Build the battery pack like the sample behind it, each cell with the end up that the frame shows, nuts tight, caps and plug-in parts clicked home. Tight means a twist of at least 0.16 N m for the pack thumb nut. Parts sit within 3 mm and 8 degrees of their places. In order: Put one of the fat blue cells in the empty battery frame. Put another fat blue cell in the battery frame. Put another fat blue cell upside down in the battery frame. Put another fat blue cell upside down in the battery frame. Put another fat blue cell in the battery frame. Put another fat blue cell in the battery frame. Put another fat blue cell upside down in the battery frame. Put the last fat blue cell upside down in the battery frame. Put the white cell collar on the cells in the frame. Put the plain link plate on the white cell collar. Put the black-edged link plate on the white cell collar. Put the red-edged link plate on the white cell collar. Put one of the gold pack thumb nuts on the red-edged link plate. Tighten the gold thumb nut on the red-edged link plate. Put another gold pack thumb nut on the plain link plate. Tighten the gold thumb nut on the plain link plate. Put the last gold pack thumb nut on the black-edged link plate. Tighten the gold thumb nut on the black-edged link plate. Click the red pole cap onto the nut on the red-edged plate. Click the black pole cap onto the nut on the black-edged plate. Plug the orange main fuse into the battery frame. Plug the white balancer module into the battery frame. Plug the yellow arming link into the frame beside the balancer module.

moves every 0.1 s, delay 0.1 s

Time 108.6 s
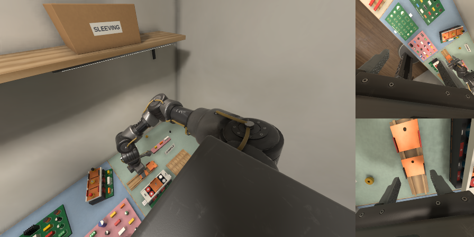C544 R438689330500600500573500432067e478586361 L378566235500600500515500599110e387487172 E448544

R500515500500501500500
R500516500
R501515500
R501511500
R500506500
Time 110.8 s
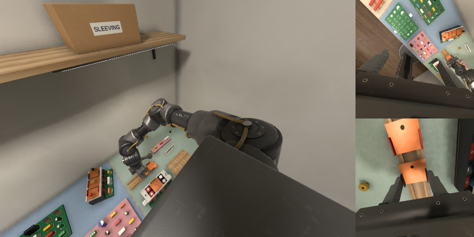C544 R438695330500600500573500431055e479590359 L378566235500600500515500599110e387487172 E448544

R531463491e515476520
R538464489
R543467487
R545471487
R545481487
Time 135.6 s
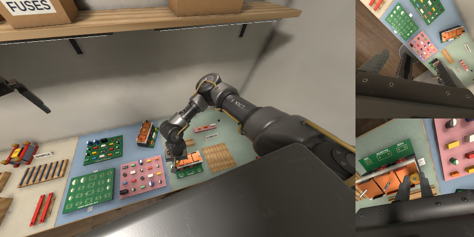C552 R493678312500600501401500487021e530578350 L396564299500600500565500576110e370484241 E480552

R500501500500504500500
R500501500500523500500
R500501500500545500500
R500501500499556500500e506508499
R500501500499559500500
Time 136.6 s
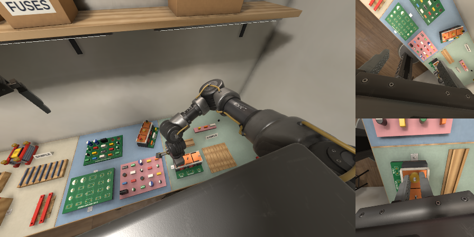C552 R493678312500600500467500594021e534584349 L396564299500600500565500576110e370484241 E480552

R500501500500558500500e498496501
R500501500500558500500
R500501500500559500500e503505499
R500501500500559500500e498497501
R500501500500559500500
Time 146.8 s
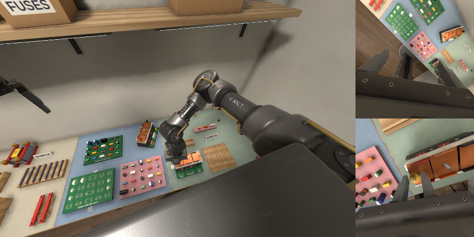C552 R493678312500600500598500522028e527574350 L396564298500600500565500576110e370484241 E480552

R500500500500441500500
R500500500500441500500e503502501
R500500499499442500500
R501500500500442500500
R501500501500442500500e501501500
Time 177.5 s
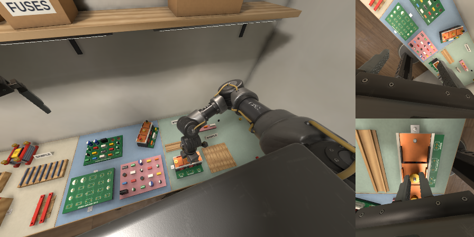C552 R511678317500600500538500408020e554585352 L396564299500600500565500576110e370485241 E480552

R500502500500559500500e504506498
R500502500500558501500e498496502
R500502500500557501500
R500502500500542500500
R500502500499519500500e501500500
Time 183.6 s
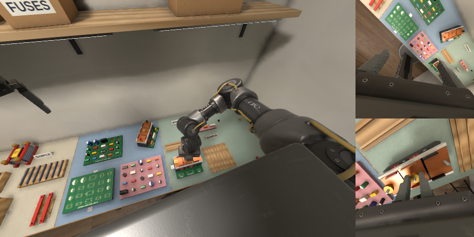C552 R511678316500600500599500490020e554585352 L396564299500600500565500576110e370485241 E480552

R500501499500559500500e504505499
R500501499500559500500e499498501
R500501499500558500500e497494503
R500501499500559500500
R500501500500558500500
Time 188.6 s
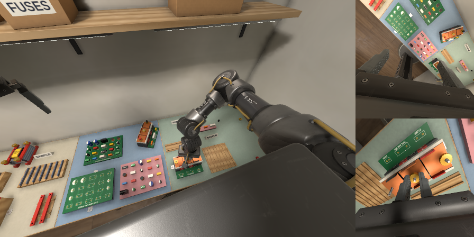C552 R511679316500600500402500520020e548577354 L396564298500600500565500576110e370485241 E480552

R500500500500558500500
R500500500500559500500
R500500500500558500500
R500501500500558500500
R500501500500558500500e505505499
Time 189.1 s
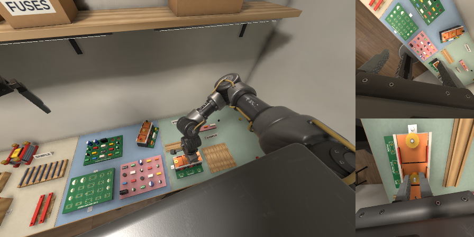C552 R511678316500600500468500595020e550580353 L396564299500600500565500576110e370485241 E480552

R500501500500558500500
R500501500500558500500
R500501500500558500500
R500501500500558500500e505505499
R500501500500558500500
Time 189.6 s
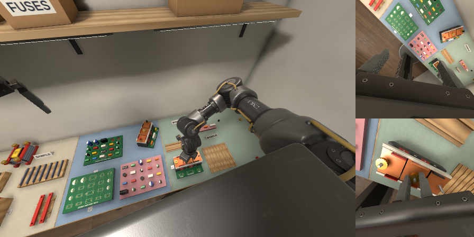C552 R511679316500600500567500574020e553583352 L396564299500600500565500576110e370485241 E480552

R500501500500558500500
R500501500500559500500
R500501500500558500500e503505498
R500501500500558500500
R500501500500558500500
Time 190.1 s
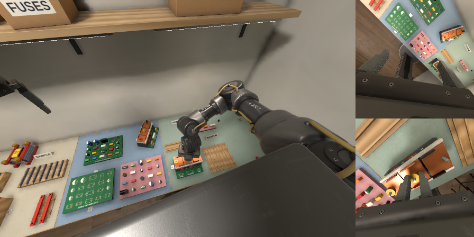C552 R511679316500600500598500478020e555586351 L396564299500600500565500576110e370485241 E480552

R500501500500559500500e497497501
R500501500500558500500
R500501500500559500500e499500500
R500501500500559500500
R500501500500558500500e501503499
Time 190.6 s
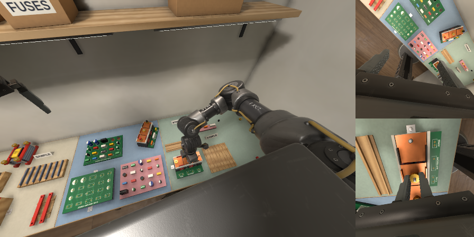C552 R511679317500600500528500404020e556586351 L396564299500600500565500576110e370485241 E480552

R500501500500557500500e496495502
R500501500500558500500
R500501500500554500500
R500501500500535500500
hold
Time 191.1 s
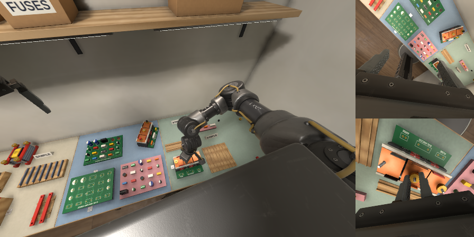C552 R511679316500600500434500425020e556587351 L396564299500600500565500576110e370485241 E480552

R500501500500502500500
hold
R500501500500500500510
R500500500500500500508
R500499500
R500499500500499500500
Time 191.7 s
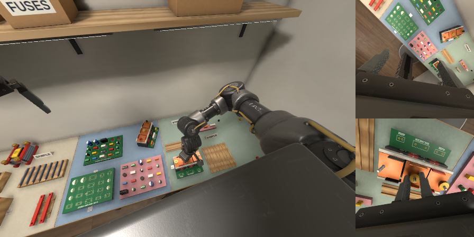C552 R511679316500600500430500429028e556587351 L396564299500600500565500576110e370485241 E480552

R500499500500495500500e497496501
R500499499500476500500e496494502
R500499499500455500500
R500500499500444500500
R500500500500442500500
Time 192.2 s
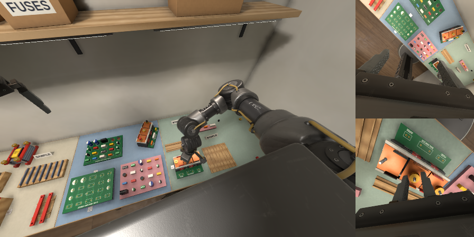C552 R511678316500600500458500409028e555585351 L396564299500600500565500576110e370485241 E480552

R501500500500440500500e495492503
R501500500500440500500
R500500500500441500500
R499500500500441500500
R500500501500442500500e495493502
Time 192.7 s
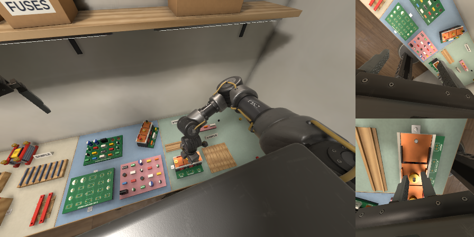C552 R511678316500600500560500420028e553582352 L396564298500600500565500576110e370485241 E480552

R500500500500441500500
R500500500500442500500
R500500500500441500500e495493502
R500499500500441501500
R500500500500441501500
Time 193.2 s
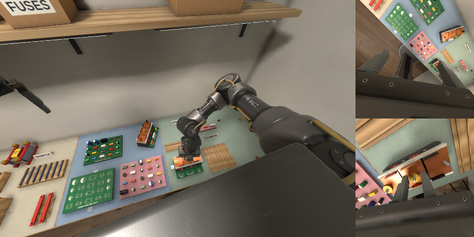C552 R511678316500600500599500513028e550579353 L396564299500600500565500576110e370485241 E480552

R500500500500441500500e494493502
R500500500500441500500
R500499500500441500500e501501500
R501500499500441500500
R501500499500441500500
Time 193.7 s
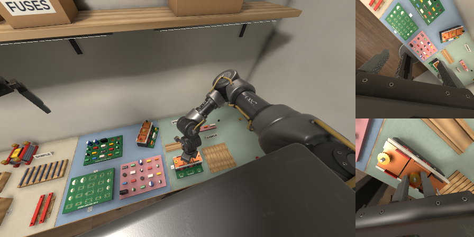C552 R511678316500600500536500593028e548577354 L396564298500600500565500576110e370485241 E480552

R500500500500442500500
R500500500500442500500e502501500
R500500500500445500472
R500501500500465500500e504505499
R500502500
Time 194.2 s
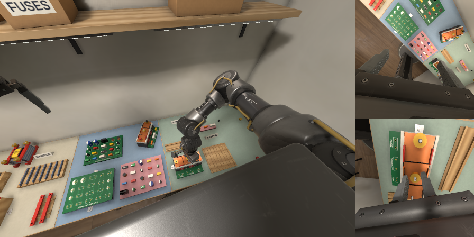C552 R511678316500600500437500577028e548577354 L396564299500600500565500576110e370485241 E480552

R500502500500498500500
R501502500500504500500
R501502500500524500500
R501502500500546500500
R501502500500557500500e505506499
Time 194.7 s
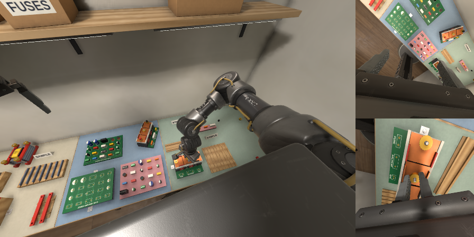C552 R511678316500600500438500578020e549578354 L396564299500600500565500576110e370485241 E480552

R501502500500560500500
R501502500500561500500
R501502500500560500500
R501502499500560500500e505507498
R501502499500561500500
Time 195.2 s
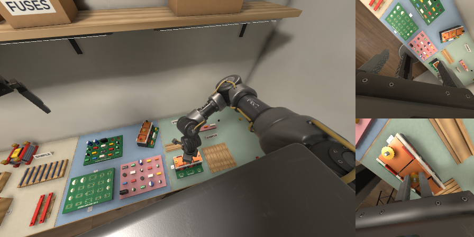C552 R511678317500600500536500593020e552582353 L396564299500600500565500576110e370484241 E480552

R501502499500560500500
R501502499500559500500
R501502499500560500500e504506498
R501502499500561500500
R501502499500561500500
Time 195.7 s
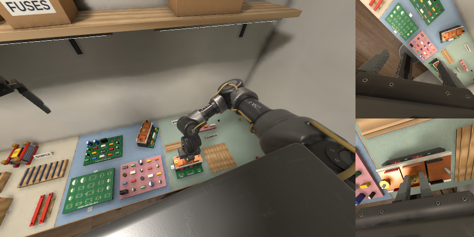C552 R511678317500600500599500514020e554585352 L396564299500600500565500576110e370485241 E480552

R500502499500560500500
R500502499500560500500e503505499
R500502499500560501500e497495502
R500502499500560501500
R500502499500561500500
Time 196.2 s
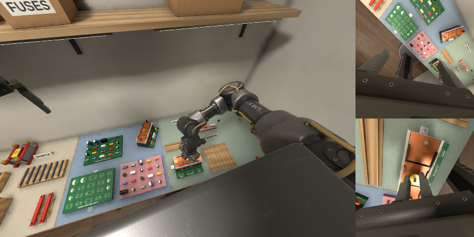C552 R511678317500600501559500419020e555586351 L396564299500600500565500576110e370485241 E480552

R499502499499561500500e503506498
R499502499499560500500e499500500
R499502500500560500500e497496502
R499502500500556500500
R499502500500536500500
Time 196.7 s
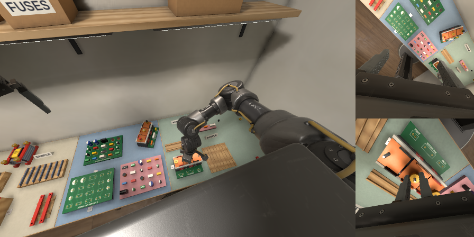C552 R511678316500600500457500410020e555586351 L396564299500600500565500576110e370485241 E480552

R500502500500515500500
hold
hold
R500501500500501500510
R500500500500501500508
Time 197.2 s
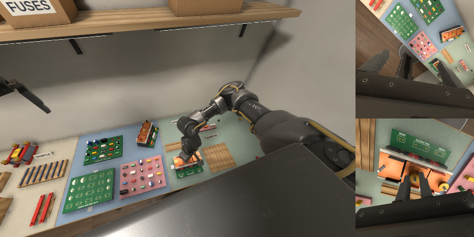C552 R511678316500600500431500428020e555587351 L396564299500600500565500576110e370485241 E480552

R500499500
R500499500500496500500
R500499500500476501500e498495501
R500500500500455501500
R500500500500444500500
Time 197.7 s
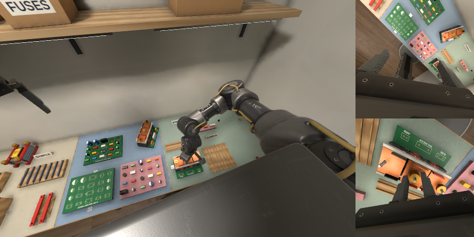C552 R511678316500600500449500414028e555586351 L396564299500600500565500576110e370485241 E480552

R500500500500442500500e494493502
R500500500500441500500
R500500500500441500500
R500500500500441500500
R500500500501441500500e494494502
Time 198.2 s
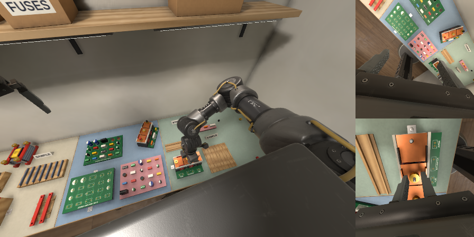C552 R511678316500600500550500413028e553583352 L396564299500600500565500576110e370485241 E480552

R500500500501441500500
R500500500500441500500e494492502
R500500500499441500500
R500500500500441500500
R500500500500440500500e494493502
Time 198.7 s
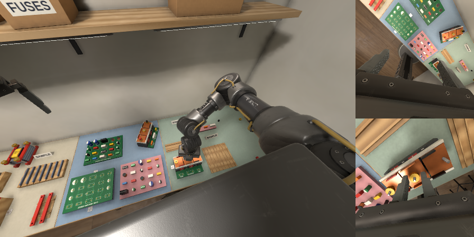C552 R511679316500600500600500502028e550580353 L396564299500600500565500576110e370485241 E480552

R500500500500440500500
R500500500500442500500
R500500500500441500500e500499501
R500500500500441501500e504502500
R501500499500442500500
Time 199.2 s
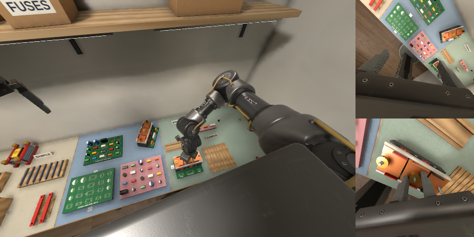C552 R511678316500600500545500589028e548577354 L396564299500600500565500576110e370484241 E480552

R501500500500442500500
R500500500500440500500
R500499500500440500500e504503499
R500499500500445500472
R501502500500464500500
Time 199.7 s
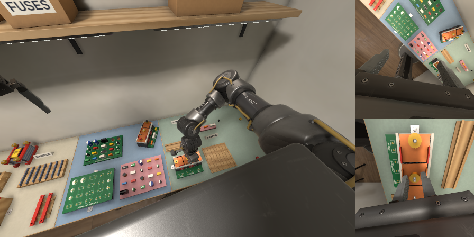C552 R511678316500600500445500583028e548577354 L396564299500600500565500576110e370485241 E480552

R500503500
hold
R501503500500504500500
R501503500500523500500
R501503500500544500500
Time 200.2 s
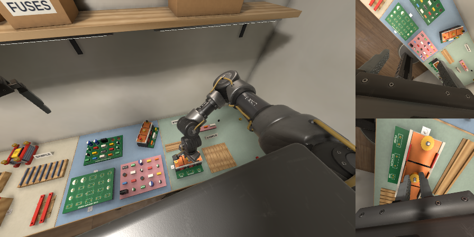C552 R511678316500600500432500573020e549577354 L396564299500600500565500576110e370485241 E480552

R501503500500555500500
R501503500500557500500
R501503500500557500500e505508498
R501503500500557500500
R501503500500557500500
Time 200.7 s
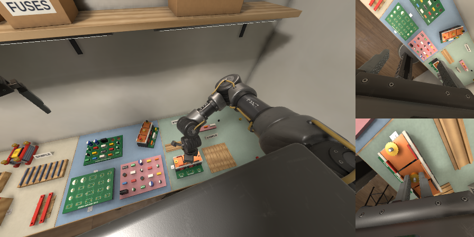C552 R511678317500600500521500598020e551581353 L396564299500600500565500576110e370485241 E480552

R501503499500558500500
R501503499500558500500e505508498
R501503499499557500500
R501503499499557500500
R501503499500558500500e504507498
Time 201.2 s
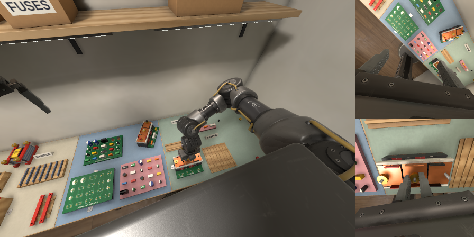C552 R511678317500600500595500532020e554584352 L396564299500600500565500576110e370485241 E480552

R501503499500558500500
R500503499500557500500
R500503499500558500500
R500503499500559501500e504506497
R500503499500558501500e499497501
